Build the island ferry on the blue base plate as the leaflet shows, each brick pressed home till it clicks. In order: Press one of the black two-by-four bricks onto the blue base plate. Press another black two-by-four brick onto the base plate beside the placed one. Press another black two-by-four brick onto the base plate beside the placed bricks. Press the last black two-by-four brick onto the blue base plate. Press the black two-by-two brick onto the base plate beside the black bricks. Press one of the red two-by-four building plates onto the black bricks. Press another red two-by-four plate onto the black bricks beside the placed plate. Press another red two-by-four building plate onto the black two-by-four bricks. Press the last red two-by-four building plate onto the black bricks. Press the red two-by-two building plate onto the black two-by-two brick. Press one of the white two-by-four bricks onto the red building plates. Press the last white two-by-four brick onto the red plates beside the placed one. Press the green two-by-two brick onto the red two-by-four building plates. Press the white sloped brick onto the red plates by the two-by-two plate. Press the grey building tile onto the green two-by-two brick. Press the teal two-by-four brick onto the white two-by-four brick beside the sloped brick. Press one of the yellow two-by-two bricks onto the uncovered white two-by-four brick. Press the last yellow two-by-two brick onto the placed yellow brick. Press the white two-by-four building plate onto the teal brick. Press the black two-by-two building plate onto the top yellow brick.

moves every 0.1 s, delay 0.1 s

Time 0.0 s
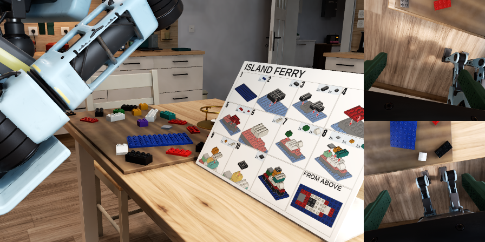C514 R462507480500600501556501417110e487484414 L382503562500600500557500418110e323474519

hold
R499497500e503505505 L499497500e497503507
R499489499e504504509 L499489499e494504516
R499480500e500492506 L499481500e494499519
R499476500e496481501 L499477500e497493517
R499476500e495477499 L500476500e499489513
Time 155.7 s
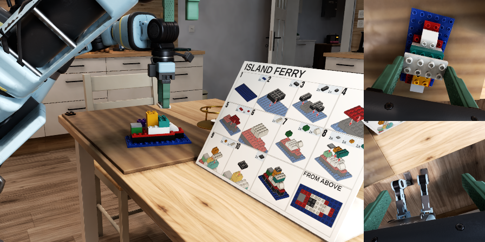C514 R500494415500600501536500407110e493476347 L486555510500600500525500403063e425504558

hold
hold
L499507501
L499513501
L498514501
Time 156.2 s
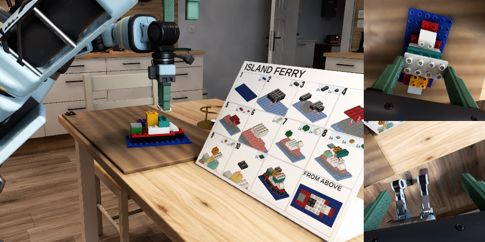C514 R500494415500600501536500407110e493476347 L486557510500600500525500403063e425505558

L497512500
L498509499
L499506500
L500503500
L500501500501500500500
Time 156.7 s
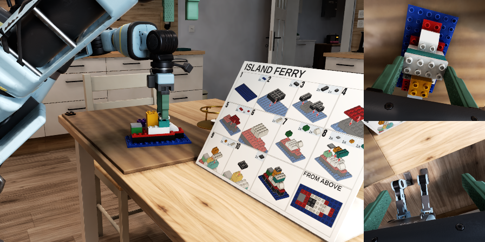C514 R500494415500600501536500407110e493476347 L485562509500600500525500403063e425507559

hold
hold
L500501500499501500500
hold
L498501499
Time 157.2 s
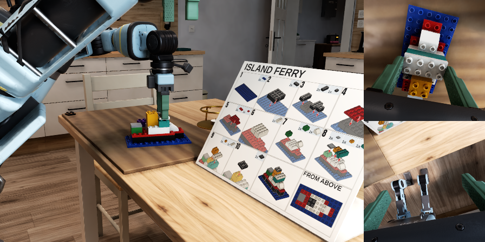C514 R500494415500600501536500407110e493476347 L485562509500600500524500403063e425507559

L497502499500500500500
L498506500
L499511501
L499515501
L499519501
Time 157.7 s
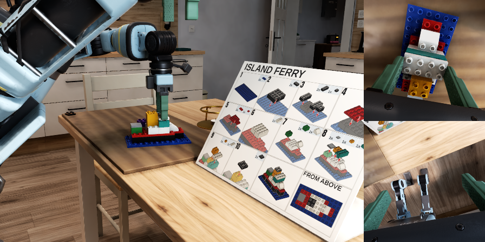C514 R500494414501600501536500407110e493476347 L485563509501600500524500403063e425508559

L499517501
hold
hold
L499508501e500500501
L499503501500501501513e500497499
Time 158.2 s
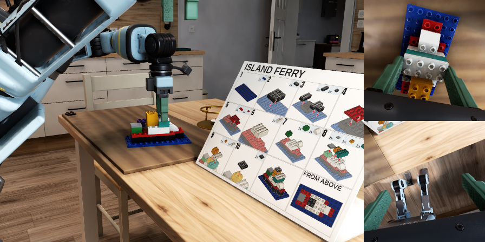C514 R500494414501600501536500407110e493476347 L485564509501600500525500403063e425508559

L499502501
hold
hold
L500497499
L500485500
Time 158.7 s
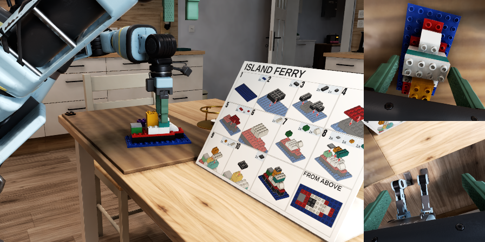C514 R500494415500600501536500407110e493476347 L484565509500600500524500403076e425508559

L498473502500499500470
L488471510500498500500
L476478521500497500500
L464489533500495500500e457499522
L456498541500493500500e445505525
